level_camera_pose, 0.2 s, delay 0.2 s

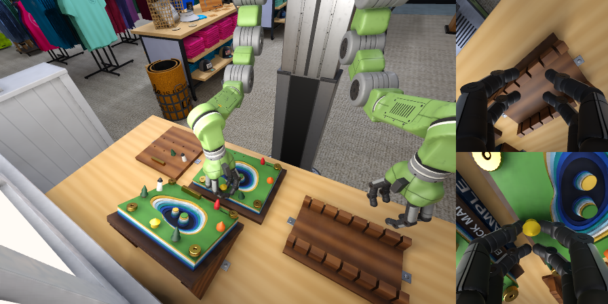R -60 553 373, 10 98 -14, 82 0 57, 14, tips 19 -16 147, 18 15 146, -18 8 145, -18 -8 145. L 347 491 250, 0 100 0, 26 1 -97, 34, tips 18 25 147, 18 -25 147, -18 -24 146, -18 24 146. Base. Camera 622, -7 71 70, 100 10 0
R485638343510598486582500557014t500500500i500500500m500500500r500500500 L587623312500600500526501403034t500500500i500500500m500500500r500500500 B500500500

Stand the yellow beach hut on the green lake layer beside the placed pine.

R485639343510598486582500557007t500503499i500496499m500501500r500499500 L587623312500600500526501403033
